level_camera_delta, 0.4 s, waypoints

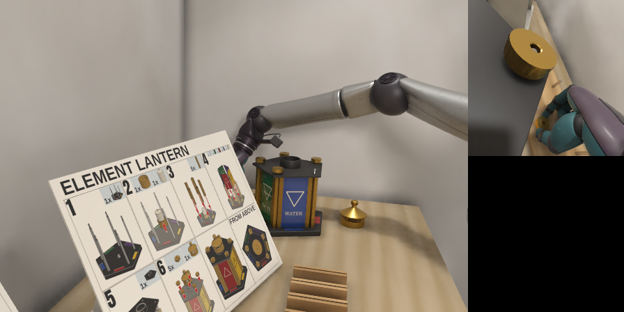R -3 424 1109, 0 100 0, -80 0 -60, 8, tips 15 31 124, 16 63 125, 7 44 66, -10 40 59, -21 40 53. Base. Camera 1255, 1 26 97, 100 -3 0

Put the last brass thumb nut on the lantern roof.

R499446501500523500492t504526490i504475490m500501497r500502498l500501498 B500500500
